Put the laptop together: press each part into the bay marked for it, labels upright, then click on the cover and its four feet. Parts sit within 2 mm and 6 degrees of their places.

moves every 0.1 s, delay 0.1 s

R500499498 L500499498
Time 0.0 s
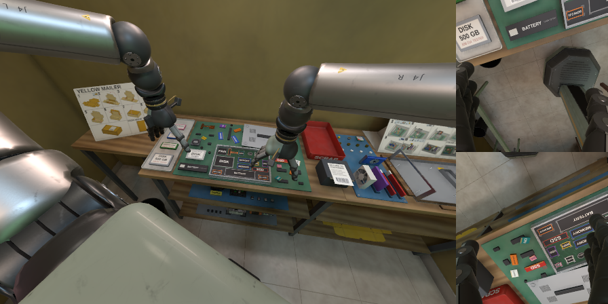C548 R544612333501600500413501550126t500425645i523574647m500574647r477574647e591518279 L451598353500600500587500450126t500576645i523426647m500426647r477426647e397502306 E530548

B503502502
B511508506
R500500500 B522517512
B532525518
B540531522
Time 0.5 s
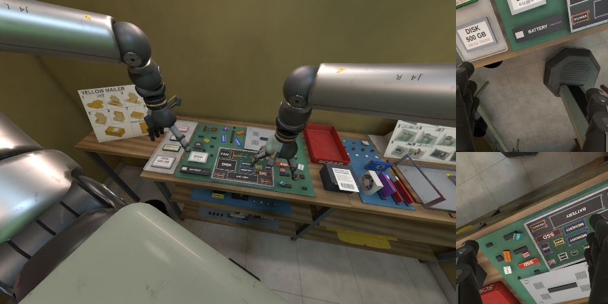C548 R544612334500600500413500550126t500425645i523574647m500574647r477574647e590518281 L451597354500600500587500450126t500576645i523426647m500426647r477426647e397502308 E530548

B546536525
B548538526
B546536526
B544535525
B538530522
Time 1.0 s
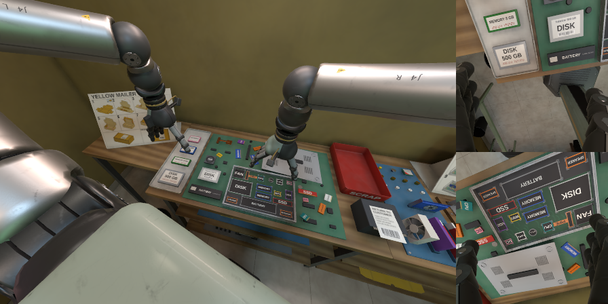C548 R544612332501600499413501550126t500425645i523574647m500574647r477574647e591518278 L451598352500600499587499450126t500576645i523426647m500426647r477426647e397502304 E530548

B531524518
B522516512
B511508506
hold
hold
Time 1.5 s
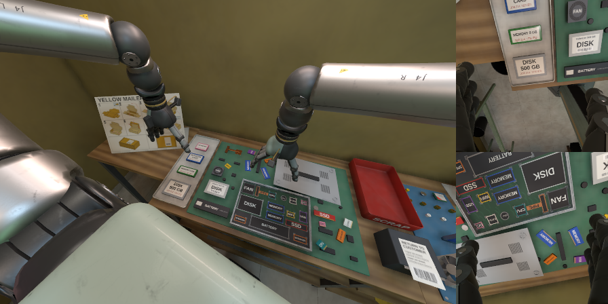C548 R544612331501600499413501550126t500425645i523574647m500574647r477574647e591517277 L451598352500600499587499450126t500576645i523426647m500426647r477426647e397501304 E530548

hold
hold
hold
hold
hold
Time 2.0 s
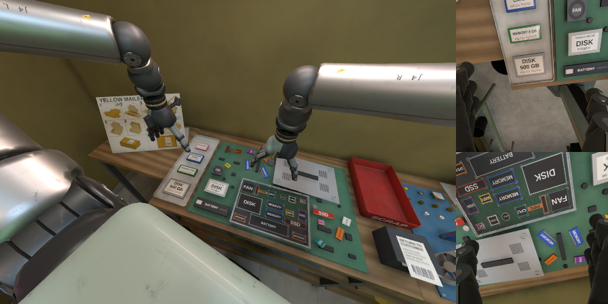C548 R544612333501600499413501550126t500425645i523574647m500574647r477574647e591518278 L451598353500600499587500450126t500576645i523426647m500426647r477426647e398502305 E530548

hold
hold
hold
R500502499 L500502499
R500508499e498509501 L500508499e501508502
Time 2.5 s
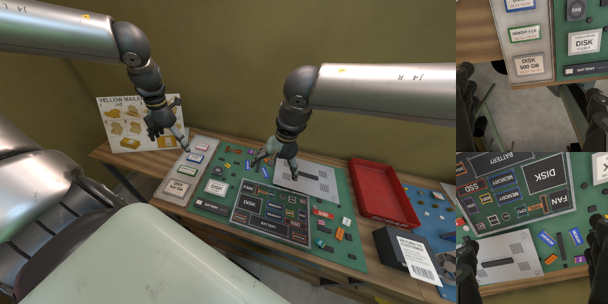C548 R544612333501600500413501550126t500425645i523574647m500574647r477574647e591518279 L451598353500600499587500450126t500576645i523426647m500426647r477426647e397502306 E530548

R500515499e498517501 L500515499e501516501
R501521498e499523501 L501521498e501522502
R501525498e499525502 L501525498e501524504
R501524499e499524502 L500523499e501522503
R500521499e499522501 L500520499e501521502
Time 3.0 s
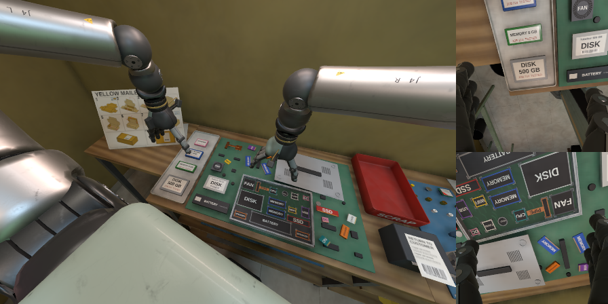C548 R544614333500600500413501550126t500425645i523574647m500574647r477574647e591519279 L451600353500600499587500450126t500576645i523426647m500426647r477426647e397502307 E530548

R500519498e499520501 L500518499e501520501
R500519498e499520501 L500518498e501520501
R501519498e499521501 L501519498e501520502
R501517499e499520501 L501518499e502519502
R500515499e498518500 L500515499e502518500
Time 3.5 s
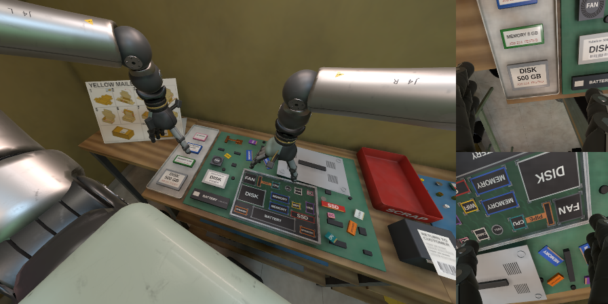C548 R544613333501600500413501550126t500425645i523574647m500574647r477574647e591519279 L451600353500600499587500450126t500576645i523426647m500426647r477426647e397502307 E530548

R500509499e498513499 L500508498e502514498
hold
L500499498
hold
hold
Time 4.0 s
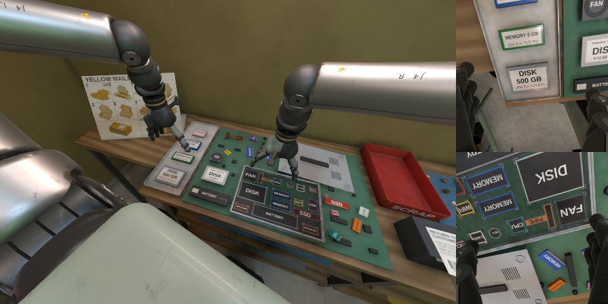C548 R544611333501600500413501550126t500425645i523574647m500574647r477574647e591518279 L451598353500600500587500450126t500576645i523426647m500426647r477426647e397502306 E530548

hold
hold
L500499498500499500500
L499499498500498499500
L497500499500496499500
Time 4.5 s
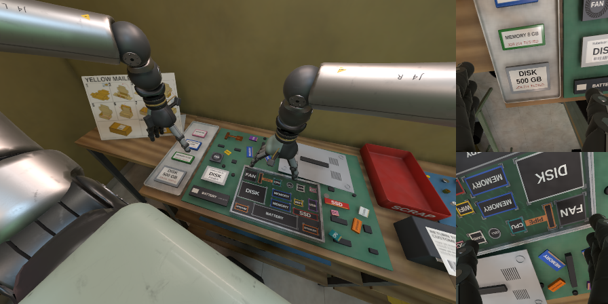C548 R544612333501600500413501550126t500425645i523574647m500574647r477574647e590518279 L451598353501600499587499451126t500576645i523426647m500426647r477426647e397502305 E530548

L496500499500495498500
L496500499500493498500
L495501499500491497500
L494502499500490496500
L494503498499489496500
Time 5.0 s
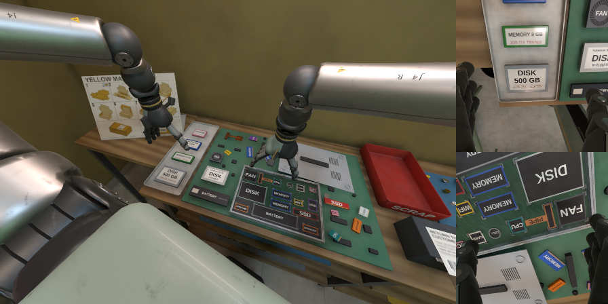C548 R544612333500600500413501550126t500425645i523574647m500574647r477574647e590518279 L448599353506600499593494464126t500576645i523426647m500426647r477426647e392507303 E530548

L494504497499488496500
L495505497498487495500
L497506497498486495500
L498507497497485494500e487519497
L499508497496485494500e486523498
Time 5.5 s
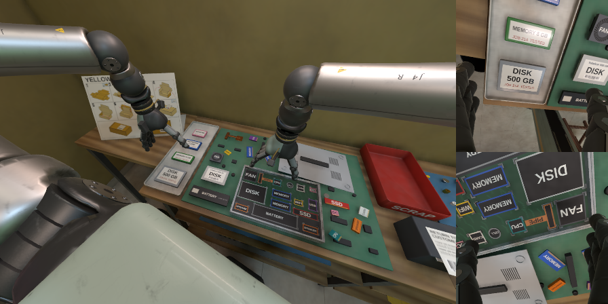C548 R544612333500600500413501550126t500425645i523574647m500574647r477574647e591518279 L446602352516599498598484490126t500576645i523426647m500426647r477426647e384515300 E530548

L501510496496485494500e488524499
L504511495495485493500e488526499
L508511495494485493500e489529502
L511512496493486494500e491529506
L514512495493486494500e495529508
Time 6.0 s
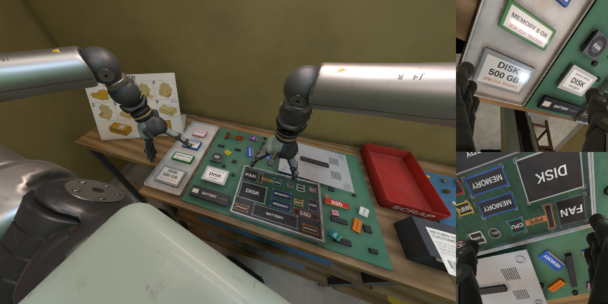C548 R544612333501600500413501550126t500425645i523574647m500574647r477574647e591518279 L450609351530595494594472520126t500576645i523426647m500426647r477426647e379529300 E530548

L517512495492487494500e496529509
L520512495491488494500e498530512
L522510495491488495500e502528514
L524509495491489496500e505526516
L526508495491491497500e507525519
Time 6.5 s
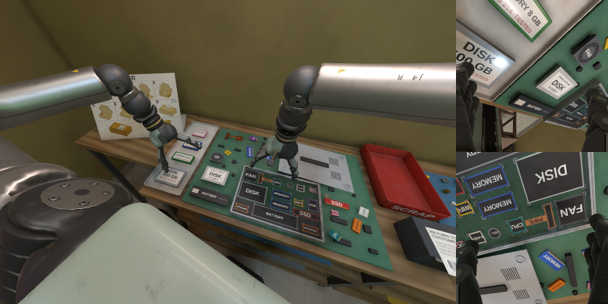C548 R544612333501600500413501550126t500425645i523574647m500574647r477574647e591518279 L461615348541590487583469546126t500576645i523426647m500426647r477426647e378544306 E530548

L528507495491491498500e509522521
L527505494492492500500e511517521
L527504494492493501500
L526503495492494502500
L526501496493494503500e517509523
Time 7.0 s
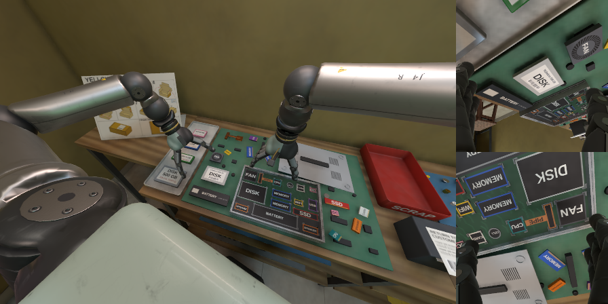C548 R544612333501600500413501550126t500425645i523574647m500574647r477574647e591518279 L476618346544587478575478562126t500576645i523426647m500426647r477426647e385554317 E530548

Re499500501 L523499496494494504500e518500522
L521498497495494506500e519495522
L519497498496494507500e520493522
L517496499498494508500e521489520
L513496500498494508500e520489518
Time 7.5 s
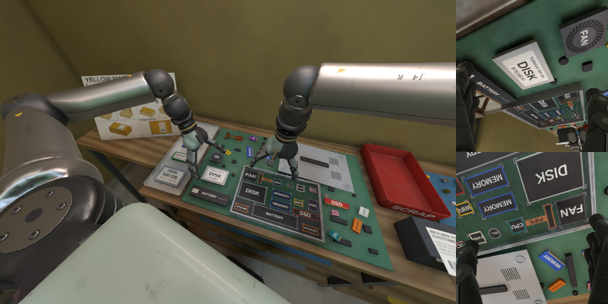C548 R544612333501600500413501550126t500425645i523574647m500574647r477574647e590518279 L486618345536590475569492572126t500576645i523426647m500426647r477426647e395551329 E530548

L509495502499493509500e520485516
L506494503500493509500e518481513
L504493504502493509500e517481511
L502493505503493509500e518482510
L500493507503492509500e516480508
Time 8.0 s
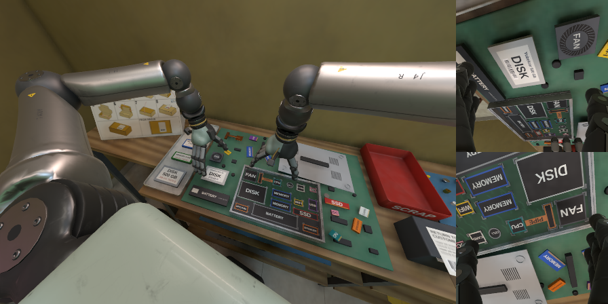C548 R544612333501600500413501550126t500425645i523574647m500574647r477574647e590518279 L489615348523595480559502581126t500576645i523426647m500426647r477426647e404542335 E530548

L498492508503492509500e515478506
L496491508504492508500e513477503
L495491508504492508500e511479502
L494490508504492507500e511481501
L494491508504493507500e510483501
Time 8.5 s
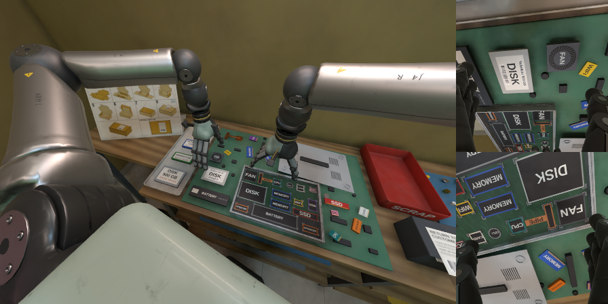C548 R544612333501600500413501550126t500425645i523574647m500574647r477574647e590518279 L486611353511599489545505589126t500576645i523426647m500426647r477426647e410530337 E530548

L494491508505493506500e510484500
L494491507504494505500e507483498
L494492505503495504500e506486498
L494493505503495504500e506490499
L495494504503496503500e505492499
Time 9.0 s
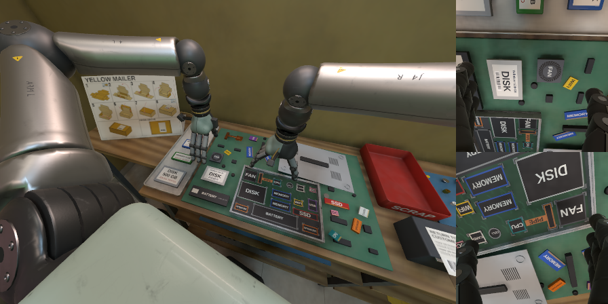C548 R544612333501600500413501550126t500425645i523574647m500574647r477574647e590518279 L482607358502600497534502594126t500576645i523426647m500426647r477426647e413522335 E530548

L497495502502497502500e504493499
L498496501502498502500
hold
hold
hold
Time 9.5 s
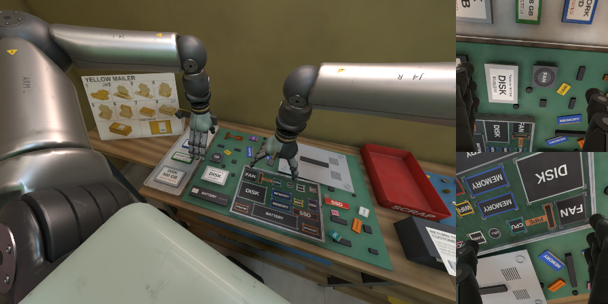C548 R544612333501600500413501550126t500425645i523574647m500574647r477574647e590518279 L481606359500600500531501595126t500576645i523426647m500426647r477426647e414520335 E530548

hold
hold
L501498497
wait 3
Ri500501500r500501500
Ri500508497r500508497
Ri500514493r500514493
Ri500519489r500519489
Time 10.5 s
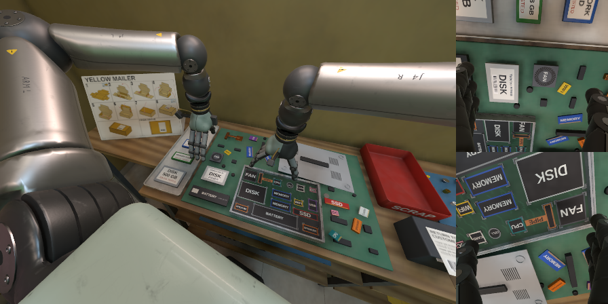C548 R544612333501600500413501550126t500425645i523576646m500574647r477576646e590518279 L481606359500600500531501595126t500576645i523426647m500426647r477426647e414520335 E530548

Ri500515491r500515491
Ri500513491r500513491
Ri500510492r500510492
Ri500507494r500507494
hold
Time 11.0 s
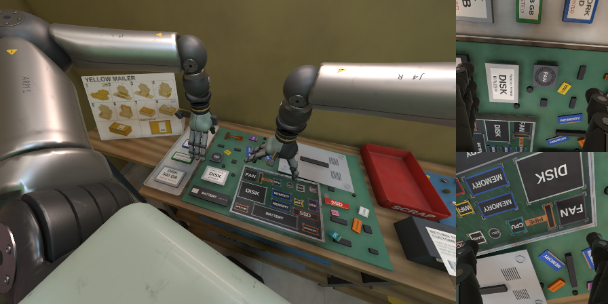C548 R544612333501600500413501550126t500424645i523600632m500574647r477600632e590518279 L481606359500600500531501595126t500576645i523426647m500426647r477426647e414520335 E530548

Li500499500r500499500
Li500493497r500493497
Li500486493r500486493
Li500482490r500482490
Li500480487r500480487
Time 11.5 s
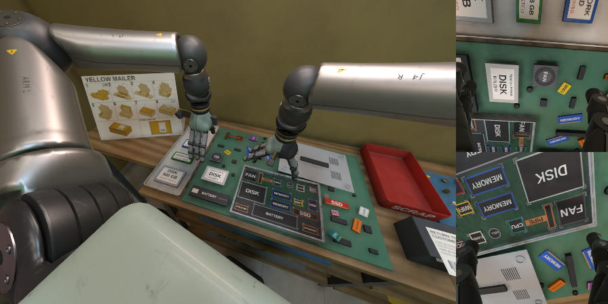C548 R544612333501600500413501550126t500424645i523602629m500574647r477602629e590518279 L481606359500600500531501595126t500576645i523413641m500426647r477413641e414520335 E530548

Li500485489r500485489
Li500490492r500490492
hold
hold
R501500500500501500500t500503500m500498500 Lt500497500m500503500
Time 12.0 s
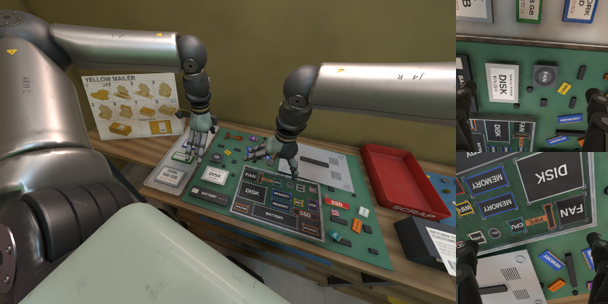C548 R544612333501600500413501550126t500424645i523602629m500574647r477602629e590518279 L481606359500600500531501595126t500576645i523398629m500426647r477398629e414520335 E530548

R501501502500503500500t500506500m500494500e495498501 Lt500494500m500506500
R501503505500505500500t500509500m500491500e492497502 Lt500491500m500509500
R502503509500508500500t500510500m500490500e492500504 Lt500490500m500510500
R503504512500511500500t500510500m500490500e492505506 Lt500490500m500510500
R504506515500513500500t500508499m500490499 Lt500492500m500510500
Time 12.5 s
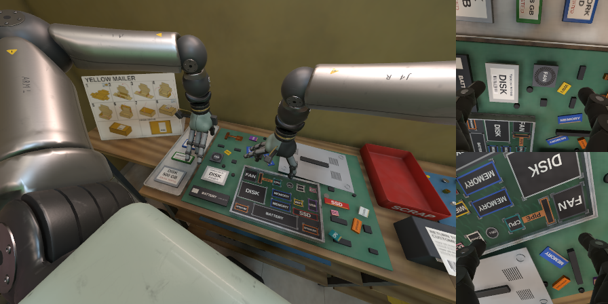C548 R545614337501600499420501560107t500436646i523602629m500561647r477602629e587518280 L481606359500600500531500595107t500564646i523397629m500439647r477397629e414520335 E530548

R504507517500514500500t500506499m500489499 Lt500493500m500511500
R504507517501515500500t500506500m500489500 Lt500494500m500511500
R503507517501515500500t500507500m500489500 Lt500494499m500511500
R504506518500515500500t500508500m500489500 Lt500493499m500511500
R504506517500514500500t500508500m500489500 Lt500492499m500511500
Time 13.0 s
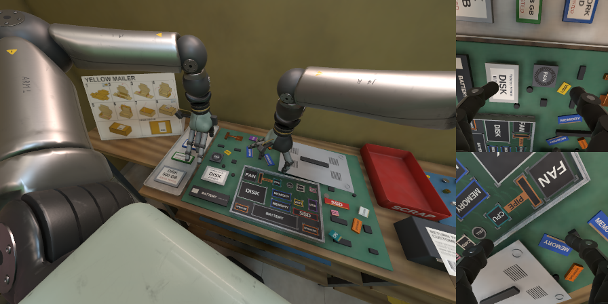C548 R547618347500600499440501580081t500446645i523602629m500544646r477602629e581524285 L481606359500600500531501595081t500554645i523397629m500455647r477397629e414520335 E530548

R504506517501514500500t500509500m500495500 Lt500492500m500512500
R504507517501515500500t500509500m500495500 Lt500491500m500512500
R503507517500515500500t500509500 Lt500491500m500512500
R503507516500514500500t500509500 Lt500491500m500512500
R503506516501513500500t500501499m500493499 Lt500491500m500512500
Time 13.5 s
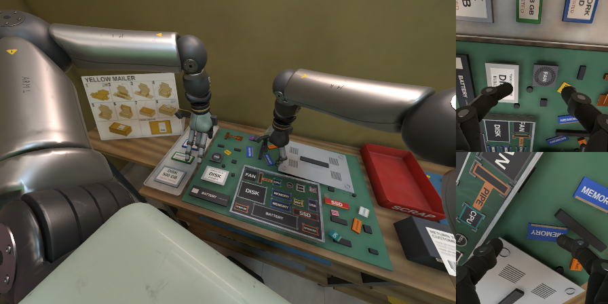C548 R548621357500600499462501592063t500456645i523602629m500537646r477602629e575530288 L481606359500600500531501595055t500544645i523397629m500471647r477397629e414520335 E530548

R504505513501512500500t500516497i500496503m500472493r500496503 Lt500490500m500506500
R503503509500509500500t500502500i500501500m500501501r500501500 Lt500489500m500506500
R502502506500506500500t500502500 Lt500488500
R500501503501503500500m500514503 Lt500488500
R500503500m500506500
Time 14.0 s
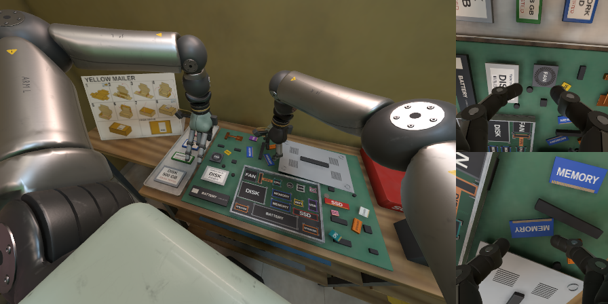C548 R550624363500600499478501598051t500463645i523602629m500532647r477602629e566537291 L481606359500600500531501595031t500530645i523397629m500481647r477397629e414520335 E530548

R501505498500501500500 Lt500490497i500502502m500516494r500502502
Lt500499500i500499500m500500499r500499500
L500499499t500497500m500497501
R500499498
Lm500496501
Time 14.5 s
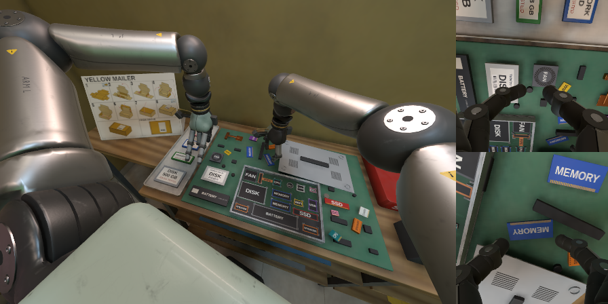C548 R550625364500600499480501598055t500463645i523602629m500536647r477602629e566538292 L481606359500600500531501595020t500521645i523398630m500484646r477398630e414520335 E530548

hold
hold
R501499497
R501498496
hold
hold
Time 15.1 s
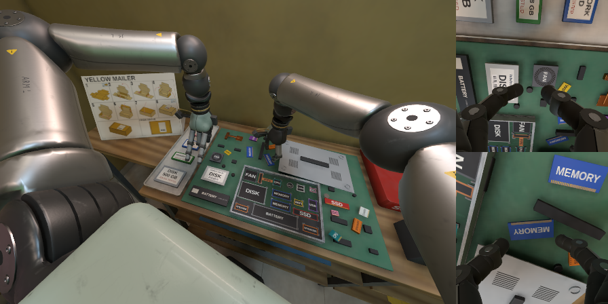C548 R550625363500600499479501598055t500463645i523602629m500536647r477602629e567538292 L481606359500600500531501595021t500520645i523398630m500482646r477398630e414520335 E530548

hold
R501505498
R501510498501499500500
R501512498
R501512498
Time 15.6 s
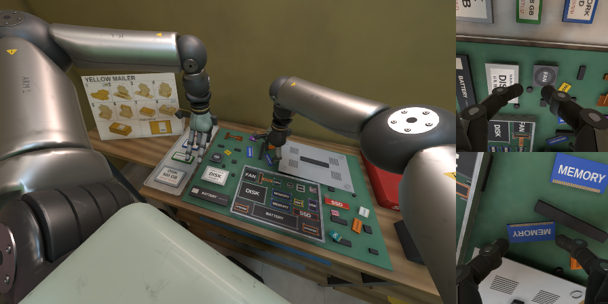C548 R550629363500600500479500598055t500463645i523602629m500536646r477602629e568539292 L481606359500600500531501595021t500520645i523398630m500482646r477398630e414520335 E530548

R501510498
R500506499
R500504498
R500503498
hold
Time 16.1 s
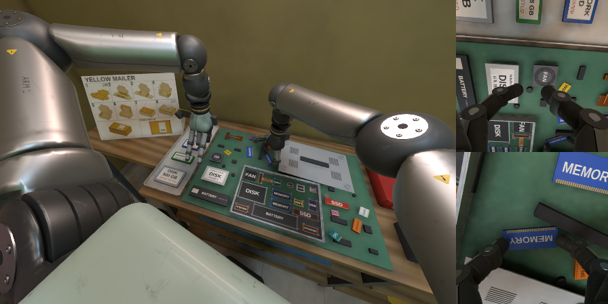C548 R550633363500600500479500598055t500463645i523602629m500536646r477602629e568542292 L481606359500600500531501595021t500520645i523398630m500482646r477398630e414520335 E530548

hold
Rt500501500m500499500
Rt500505500m500495500
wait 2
Rt500505500m500495500
Rm500495500
Rt500505500m500495500
Rt500505500m500499500
Rt500501500
R500500498t500503499i500499501m500494499r500499501
Rt500504499i500494505m500492499r500494505
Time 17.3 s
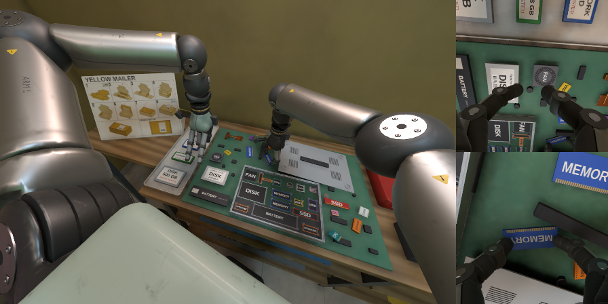C548 R550632364500600500479500598047t500468645i523602629m500532647r477602629e567542292 L481606359500600500531501595021t500520645i523398630m500482646r477398630e414520335 E530548

hold
Ri500494505r500494505
R501500497i500494505r500494505
Ri500493505r500493505
hold
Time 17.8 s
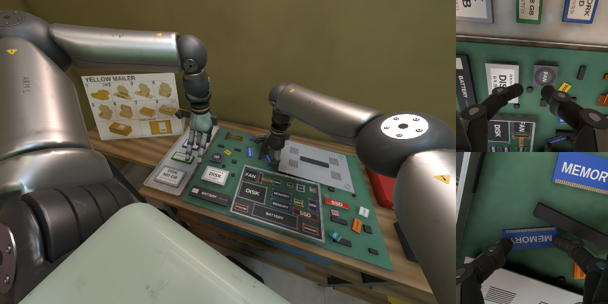C548 R550632363500600500478500598047t500467645i523593637m500532647r477593637e568542292 L481606359500600500531501595021t500520645i523398630m500482646r477398630e414520335 E530548

hold
Ri500497502r500497502
hold
Ri500497502r500497502
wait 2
R501498498
R501496497
R500492494500498500500
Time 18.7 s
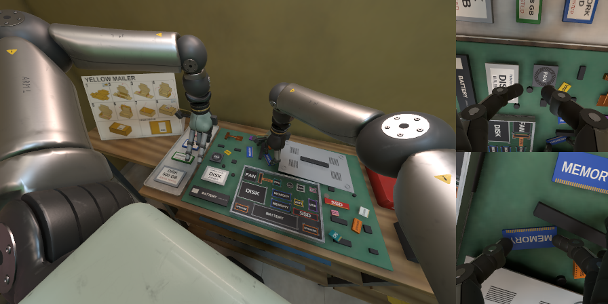C548 R550632363500600500479500598047t500467645i523587641m500532647r477587641e568541292 L481606359500600500531501595021t500520645i523398630m500482646r477398630e414520335 E530548

R500488489500495500500
R501483482500491500500
R501480474500487500500
R501482465500482500500e532473485
R501488458500478500500e531470482
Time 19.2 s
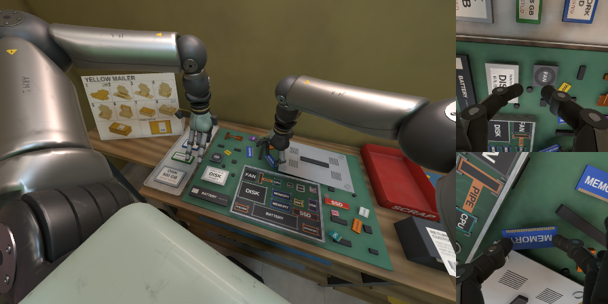C548 R550624352500600500459500591047t500467645i523587641m500532647r477587641e581531287 L481606359500600499531501595021t500520645i523398630m500482646r477398630e414520335 E530548

R501493454500476500500e530475481
R500496453500475500500
R500498453499475500500
R500499453499475500500
R500499455500475500500
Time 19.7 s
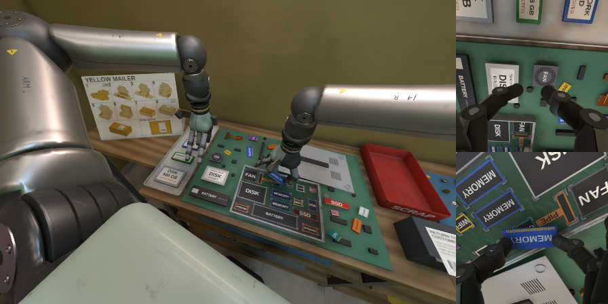C548 R550622330500600500425500566047t500467645i523587641m500532647r477587641e594522278 L481606359500600500531501595021t500520645i523398630m500482646r477398630e413520335 E530548

R501500456500476500500
R501501462499480500500
R500502470499485500500
R500506481499490500500
R500510488499494500500
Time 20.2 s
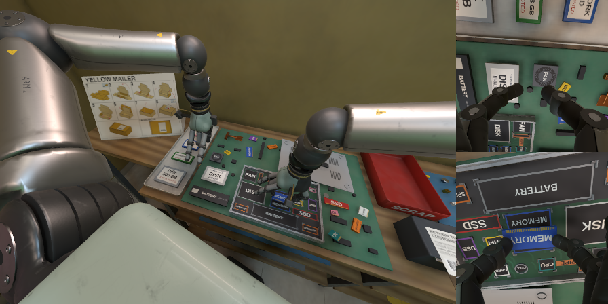C548 R550623310500600500405500533047t500467645i523587641m500532647r477587641e604518271 L481606359500600500531501595021t500520645i523398630m500482646r477398630e413520335 E530548

R500510494
R501507497500499500500
R501503499
hold
hold
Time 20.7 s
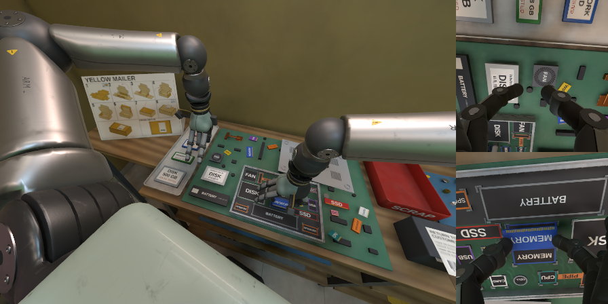C548 R550627309500600499405500530047t500467645i523587641m500532647r477587641e605520271 L481606359500600500531501595021t500520645i523398630m500482646r477398630e413520335 E530548

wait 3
R500500500
hold
R500499499
hold
hold
R499500498
R499501498
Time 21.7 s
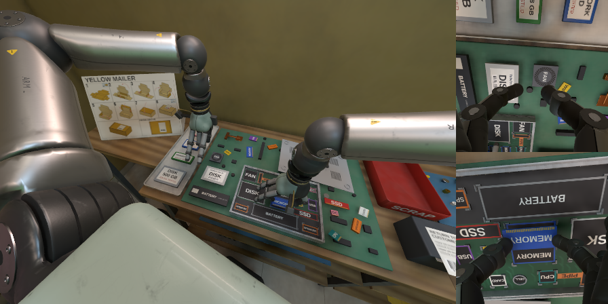C548 R550627309500600499405500530047t500467645i523587641m500532647r477587641e605520272 L481606359500600500531501595021t500520645i523398630m500482646r477398630e413520335 E530548

R499503498
R500504499
R500504499
R500505499
R500505499
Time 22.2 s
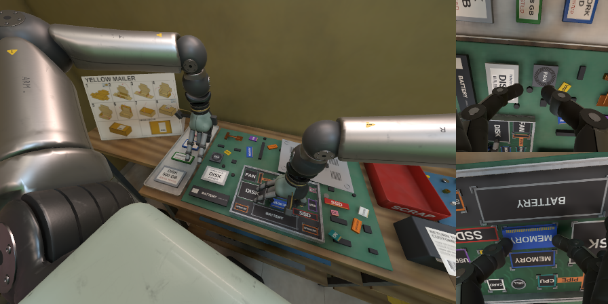C548 R550629309500600499405500530047t500467645i523587641m500532647r477587641e604522273 L481606359500600500531501595021t500520645i523398630m500482646r477398630e413520335 E530548

R501505499
R501505498
R501507498500501500500
R501509498
R501511498
